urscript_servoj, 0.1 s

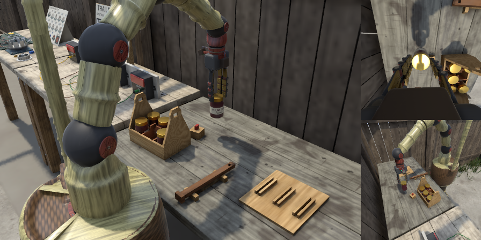R joints -35 24 24 75 0 56 102, 575 384 203, 1 0 -100, -92 -40 -1, 53. Torso joints 269. Camera 14 -703 767, 30 82 -49, 93 -37 -5
servoj([-0.6147, 0.4147, 0.4241, 1.3011, -0.0034, 0.9828, 1.7778])
rq_move(152)
set_torso([0.269])

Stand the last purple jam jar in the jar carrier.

servoj([-0.6870, 0.3138, 0.4389, 1.3893, 0.0029, 0.9900, 1.8471])
rq_move(170)
